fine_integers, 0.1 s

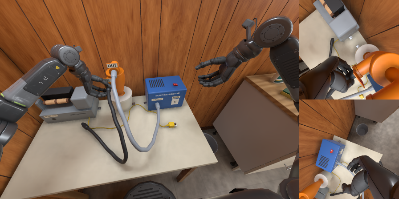R 445 -287 1193, 37 81 -45, 4 -50 -87, 46, tips 15 16 124, 21 77 125, 4 78 125, -13 78 122, -28 80 109. L 546 126 1080, 9 -80 -59, -4 -60 80, 19, tips 15 -32 124, 21 -66 126, 3 -66 126, -13 -62 122, -27 -58 110. Base. Head -9 46. Camera 67 -13 1462, 69 -11 -72, -16 -99 0
44508,-28733,119312,-20540,1926,-4208,4614,1513,1617,12403,2117,7707,12523,398,7754,12487,-1256,7816,12163,-2756,8007,10922,54564,12643,107993,22056,38,1245,1909,1469,-3175,12375,2127,-6608,12606,315,-6560,12618,-1273,-6200,12240,-2715,-5768,10952,0,0,0,-1588,8004

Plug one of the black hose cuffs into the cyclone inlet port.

44656,-28767,119235,-20533,1943,-4182,4640,1537,1546,12431,2115,7690,12521,397,7737,12483,-1235,7878,12157,-2751,8025,10920,55187,12607,108399,21966,36,1478,443,2340,-8111,9279,1923,-3240,11078,494,-4770,11822,-1147,-5345,11893,-2704,-5766,10953,22,-7,-3,-1597,7998
